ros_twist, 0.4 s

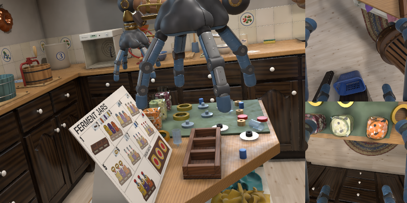R 686 -589 272, -2 -13 -99, 93 36 -7, 195, tips 0 -110 179, 109 0 179, 0 110 179, -109 0 179. L 711 191 345, 0 0 -100, 0 -100 0, 195, tips 0 110 179, 110 0 179, 0 -110 179, -110 0 179. Base. Camera 912 736 491, -19 -94 -26, -96 24 -14

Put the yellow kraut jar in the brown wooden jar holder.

right_twist: {linear: {x: -0.086, y: -0.073, z: -0.058}, angular: {x: 0.15, y: -0.07, z: -0.43}}
right_gripper: {position: 0.195}
right_thumb: {thumb_x: 0.000, thumb_y: 0.000, thumb_z: 0.000}
right_index: {index_x: 0.000, index_y: 0.000, index_z: 0.000}
right_middle: {middle_x: 0.000, middle_y: 0.000, middle_z: 0.000}
right_ring: {ring_x: 0.000, ring_y: 0.000, ring_z: 0.000}
left_twist: {linear: {x: 0.000, y: 0.000, z: 0.000}, angular: {x: 0.00, y: 0.00, z: 0.00}}
left_gripper: {position: 0.195}
left_thumb: {thumb_x: 0.000, thumb_y: 0.000, thumb_z: 0.000}
left_index: {index_x: 0.000, index_y: 0.000, index_z: 0.000}
left_middle: {middle_x: 0.000, middle_y: 0.000, middle_z: 0.000}
left_ring: {ring_x: 0.000, ring_y: 0.000, ring_z: 0.000}
cmd_vel: {linear: {x: 0.000, y: 0.000}, angular: {z: 0.000}}
